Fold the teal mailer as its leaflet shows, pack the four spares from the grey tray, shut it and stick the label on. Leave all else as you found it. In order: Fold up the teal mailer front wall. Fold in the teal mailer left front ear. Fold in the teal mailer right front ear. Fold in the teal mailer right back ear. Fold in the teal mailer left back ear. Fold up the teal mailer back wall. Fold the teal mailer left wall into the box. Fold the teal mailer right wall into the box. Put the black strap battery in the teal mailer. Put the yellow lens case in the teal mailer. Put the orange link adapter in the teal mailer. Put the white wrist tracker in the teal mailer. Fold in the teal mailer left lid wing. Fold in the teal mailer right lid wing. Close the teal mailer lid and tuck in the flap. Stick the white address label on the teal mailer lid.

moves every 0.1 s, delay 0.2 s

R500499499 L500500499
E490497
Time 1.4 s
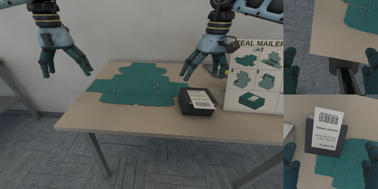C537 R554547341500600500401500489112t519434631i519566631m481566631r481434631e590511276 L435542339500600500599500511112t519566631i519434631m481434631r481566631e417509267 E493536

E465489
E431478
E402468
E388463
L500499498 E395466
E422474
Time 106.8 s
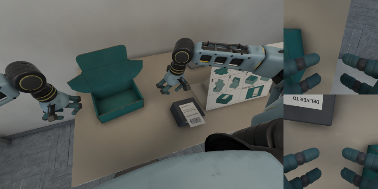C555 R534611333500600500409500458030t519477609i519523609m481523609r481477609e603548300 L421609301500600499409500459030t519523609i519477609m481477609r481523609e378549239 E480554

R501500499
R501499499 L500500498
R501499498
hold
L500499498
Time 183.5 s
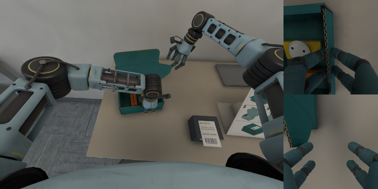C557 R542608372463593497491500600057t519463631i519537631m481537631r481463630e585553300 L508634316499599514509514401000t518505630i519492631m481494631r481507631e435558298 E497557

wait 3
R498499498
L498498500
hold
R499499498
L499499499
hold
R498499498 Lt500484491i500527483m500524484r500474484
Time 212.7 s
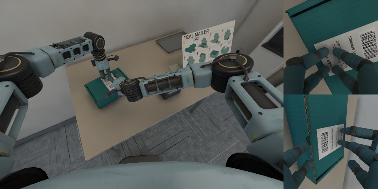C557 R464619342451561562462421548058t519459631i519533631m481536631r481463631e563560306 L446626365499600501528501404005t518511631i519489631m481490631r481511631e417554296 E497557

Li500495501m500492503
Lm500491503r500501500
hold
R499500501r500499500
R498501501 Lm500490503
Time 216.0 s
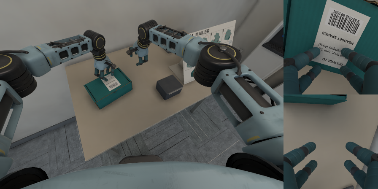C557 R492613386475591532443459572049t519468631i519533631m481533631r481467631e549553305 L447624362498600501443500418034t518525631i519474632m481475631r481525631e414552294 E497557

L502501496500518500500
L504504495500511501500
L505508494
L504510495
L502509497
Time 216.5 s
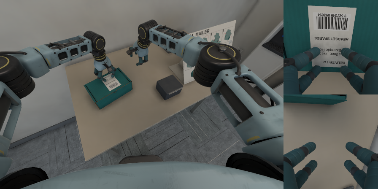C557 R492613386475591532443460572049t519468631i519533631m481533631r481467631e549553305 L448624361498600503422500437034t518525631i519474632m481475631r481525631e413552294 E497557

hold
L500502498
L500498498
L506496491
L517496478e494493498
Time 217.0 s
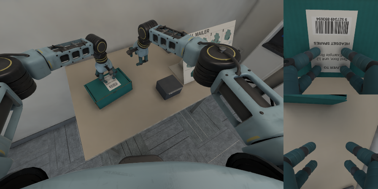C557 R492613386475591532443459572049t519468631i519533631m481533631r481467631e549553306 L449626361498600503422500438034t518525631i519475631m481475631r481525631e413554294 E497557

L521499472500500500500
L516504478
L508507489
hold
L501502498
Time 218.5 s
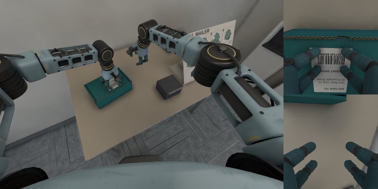C557 R492612386475591532443459572049t519468631i519533631m481533631r481467631e549553305 L458626349498600503422500438034t518525631i519475631m481475631r481525631e409551292 E497557

L490469495i500492500m500493500r500506500
Re497501499 L479460489t500505500i500495500m500495500e479480488
L466466481t500501500i500499500m500498500e468482480
L456477475e462485473
Re497498499 L450486471
L448489469
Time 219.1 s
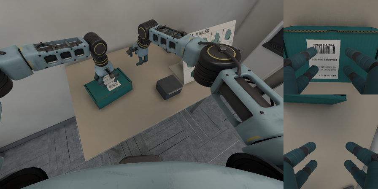C557 R492613386475591532443460572049t519468631i519533631m481533631r481467631e549553305 L452617346498600503422500438046t519531631i519469631m481469631r481530631e402547288 E497557

L448491468
L448491468
L448491469
L448491469
L448491469
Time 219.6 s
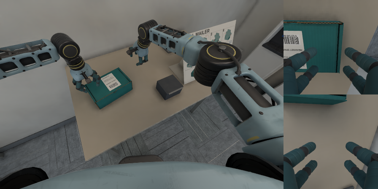C557 R492613386475591532443460572049t519468631i519533631m481533631r481467631e549553305 L432612334498600503422501438046t519531631i519469631m481469631r481531631e386544273 E497557

L458493474
L474495483
L489498492
hold
hold
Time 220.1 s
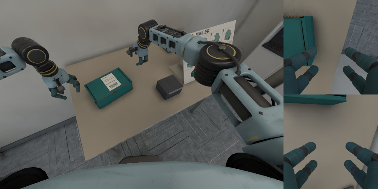C557 R492613386475591532443460572049t519468631i519533631m481533631r481467631e549553306 L413608323498600503421501438046t519531631i519469631m481469631r481531631e376545255 E497557

hold
hold
hold
R502499497 L501499498
R503498496
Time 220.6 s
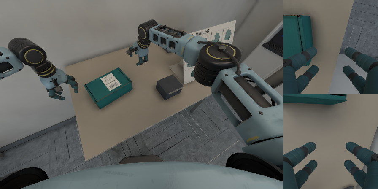C557 R492613386475591532443460572049t519468631i519533631m481533631r481467631e549553305 L412608323498600503422500438046t519531631i519469631m481469631r481531631e375545255 E497557

R503498496
hold
hold
hold
L501499499
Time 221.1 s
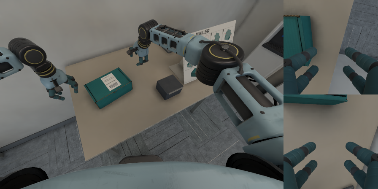C557 R492612386475591532443459572049t519468631i519533631m481533631r481467631e550552306 L412608323498600503422500438046t519531631i519469631m481469631r481531631e375545255 E497557

hold
hold
hold
hold
hold
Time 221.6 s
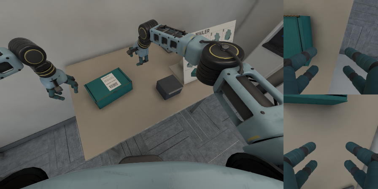C557 R492612386475591532443460572049t519468631i519533631m481533631r481467631e550552306 L412608323498600503422500438046t519531631i519469631m481469631r481531631e375545255 E497557

hold
hold
hold
hold
hold
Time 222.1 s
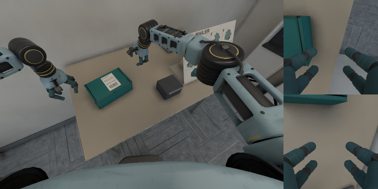C557 R492612386475591532443460572049t519468631i519533631m481533631r481467631e550552306 L412608323498600503422500438046t519531631i519469631m481469631r481531631e375545255 E497557

done
